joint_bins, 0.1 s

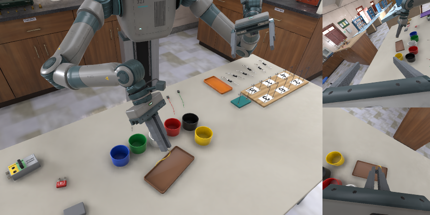R joints 66 38 -56 91 59 -75 -170, 790 -217 128, 51 23 -83, 53 -84 9, 10. L joints 36 39 -5 134 -121 80 -14, 622 220 306, 76 -53 -37, -65 -64 -42, 128. Torso joints 667. Camera 1225 -418 699, -70 30 -65, 39 92 0

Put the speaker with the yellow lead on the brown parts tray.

130 130 123 128 130 131 129 16 128 128 128 128 128 128 128 255 128
